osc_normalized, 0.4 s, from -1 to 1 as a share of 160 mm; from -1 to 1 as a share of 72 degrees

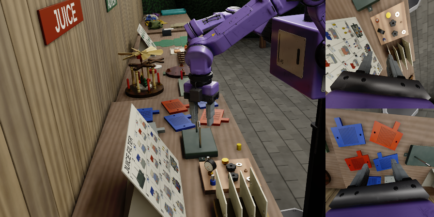R 425 -312 1076, 0 0 -100, -12 99 0, 64. L 541 243 1107, 0 0 -100, -76 65 0, 42. Base. Camera 761 1123 1548, -10 -91 -40, -99 15 -8

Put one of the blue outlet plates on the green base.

[0.130, -0.011, -0.548, -0.002, -0.001, 0.025, -0.16, -0.034, 0.436, -0.352, -0.003, 0.000, 0.213, 0.41, 0.000, 0.000, 0.000]
